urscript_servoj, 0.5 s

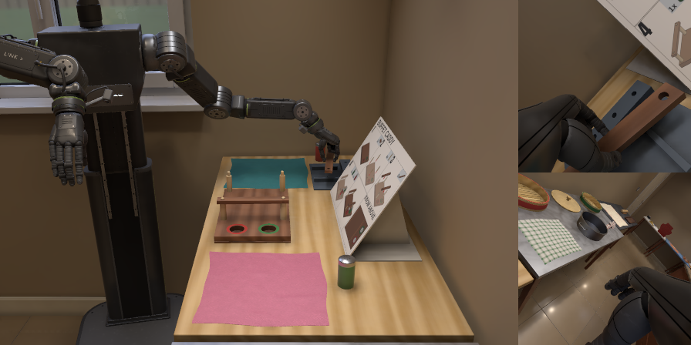R joints 109 15 -110 93 70 -67 85, 571 14 328, 0 0 -100, 100 0 0, 81, tips 13 -10 103, 18 89 104, 3 90 105, -11 90 102, -24 88 86. L joints -42 24 78 74 50 -49 -8, -12 739 73, 0 2 -100, -34 -94 -2, 12, tips 13 -21 104, 12 -55 105, 6 -37 55, -8 -34 50, -18 -33 45. Torso joints 826. Base. Camera 1558 217 700, -91 15 -38, 18 98 -2
servoj([1.8983, 0.2598, -1.9227, 1.6230, 1.2142, -1.1748, 1.4905]) # right
rq_move(0) # right
set_thumb([0.013, -0.010, 0.103]) # right
set_index([0.018, 0.089, 0.104]) # right
set_middle([0.003, 0.090, 0.105]) # right
set_ring([-0.011, 0.090, 0.102]) # right
set_little([-0.024, 0.088, 0.086]) # right
servoj([-0.7359, 0.4137, 1.3533, 1.2935, 0.8794, -0.8602, -0.1321]) # left
rq_move(218) # left
set_thumb([0.013, -0.021, 0.104]) # left
set_index([0.012, -0.055, 0.105]) # left
set_middle([0.006, -0.037, 0.055]) # left
set_ring([-0.008, -0.034, 0.050]) # left
set_little([-0.018, -0.033, 0.045]) # left
set_torso([0.826])
set_base([0.000, 0.000, 0.0000])

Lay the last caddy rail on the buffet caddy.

servoj([1.8960, 0.2581, -1.9237, 1.6203, 1.2129, -1.1733, 1.4904]) # right
servoj([-0.9009, 0.2079, 1.3921, 1.7419, 1.2787, -1.0925, -0.6056]) # left
rq_move(255) # left
set_thumb([0.014, -0.035, 0.101]) # left
set_index([0.014, -0.041, 0.102]) # left
set_middle([0.006, -0.038, 0.053]) # left
set_ring([-0.009, -0.035, 0.047]) # left
set_little([-0.017, -0.034, 0.044]) # left
set_base([0.000, 0.000, -0.0004])
